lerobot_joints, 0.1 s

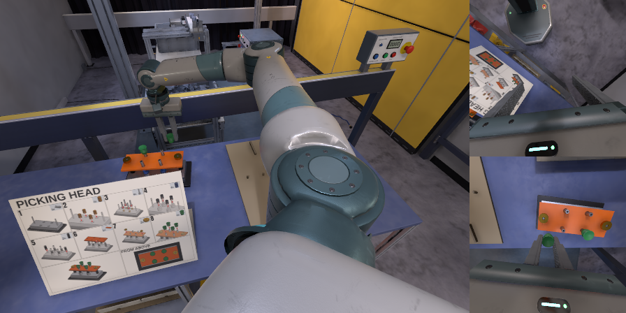R joints 87 64 -97 85 -95 80 -100, 618 -541 176, 3 -6 -100, 85 52 -1, 27. L joints 85 35 -63 120 -81 113 -94, 498 155 367, 0 0 -100, 0 100 0, 128. Torso joints 814. Base. Head -62 45. Camera 94 -74 722, 33 -63 -70, -89 -46 0
{"right_j1.pos": 87.0, "right_j2.pos": 64.5, "right_j3.pos": -96.8, "right_j4.pos": 85.3, "right_j5.pos": -94.6, "right_j6.pos": 79.9, "right_j7.pos": -99.9, "right_grip.pos": 21, "left_j1.pos": 84.9, "left_j2.pos": 34.9, "left_j3.pos": -62.9, "left_j4.pos": 119.8, "left_j5.pos": -81.4, "left_j6.pos": 113.0, "left_j7.pos": -94.3, "left_grip.pos": 100, "t1.pos": 813.6, "forward.pos": 0.0, "left.pos": 0.0, "turn_left.pos": 0.0, "pan.pos": -62.4, "tilt.pos": 44.6}

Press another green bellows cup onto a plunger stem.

{"right_j1.pos": 86.2, "right_j2.pos": 60.0, "right_j3.pos": -97.2, "right_j4.pos": 82.5, "right_j5.pos": -94.4, "right_j6.pos": 77.9, "right_j7.pos": -106.4, "right_grip.pos": 0, "left_j1.pos": 84.8, "left_j2.pos": 34.9, "left_j3.pos": -63.0, "left_j4.pos": 119.9, "left_j5.pos": -81.6, "left_j6.pos": 112.9, "left_j7.pos": -94.3, "left_grip.pos": 100, "t1.pos": 815.4, "forward.pos": 0.0, "left.pos": 0.0, "turn_left.pos": 0.0, "pan.pos": -62.3, "tilt.pos": 44.6}
